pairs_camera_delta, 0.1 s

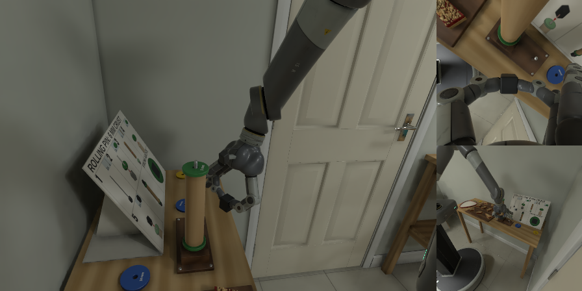R 21 151 662, -33 91 24, -69 -41 59, 24, tips 0 -25 157, 30 108 170, 0 22 159, -30 100 174. Camera 526, 5 -91 -41

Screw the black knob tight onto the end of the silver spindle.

position x=+1 y=-47 z=-25 rotation rx=-0.6 ry=-4.4 rz=-2.5 grip=-15 thumb thumb_x=+0 thumb_y=+12 thumb_z=-6 index index_x=+0 index_y=+0 index_z=+0 middle middle_x=+0 middle_y=-18 middle_z=-10 ring ring_x=+0 ring_y=+0 ring_z=+0
